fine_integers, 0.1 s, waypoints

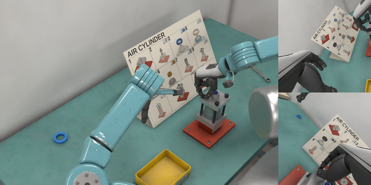R 534 -65 170, 0 -1 -100, 95 32 -1, 1, tips 16 35 124, 16 58 125, 7 44 64. L 526 191 231, 0 0 -100, -96 28 0, 63, tips 15 -8 125, 21 -86 126, 4 -86 126. Base. Camera -159 617 1005, 64 -40 -66, -52 -85 0
53425,-6537,16975,18237,25543,-162,88,1640,3508,12384,1581,5769,12545,661,4424,6357,52576,19089,23110,-18910,25087,-55,6339,1472,-767,12480,2107,-8606,12583,421,-8605,12574,0,0,0

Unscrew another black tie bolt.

53487,-6719,16947,6659,30681,-71,45,1625,4487,12093,1803,4488,12086,657,4462,6325,52611,19027,23160,-19066,24979,55,6355,1483,-731,12480,2102,-8629,12583,416,-8508,12510,-5,26,-6
